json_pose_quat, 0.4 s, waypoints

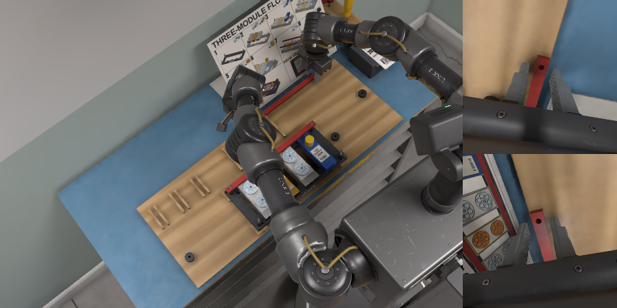R 672 -224 30, 0 0 -100, -100 -7 0, 29. L 650 87 30, -1 0 -100, 100 8 -1, 29. Base. Camera -57 468 1499, 40 -18 -90, -57 -82 -9
{"right": {"position": [0.672, -0.224, 0.030], "rotation": [0.001, -0.731, 0.682, 0.001], "gripper": 0.029}, "left": {"position": [0.650, 0.087, 0.030], "rotation": [0.004, -0.680, -0.733, 0.000], "gripper": 0.029}, "base": [0.000, 0.000, 0.000]}

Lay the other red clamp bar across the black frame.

{"right": {"position": [0.672, -0.223, 0.029], "gripper": 0.000}, "left": {"position": [0.650, 0.087, 0.027], "rotation": [0.003, -0.680, -0.733, -0.001], "gripper": 0.000}}
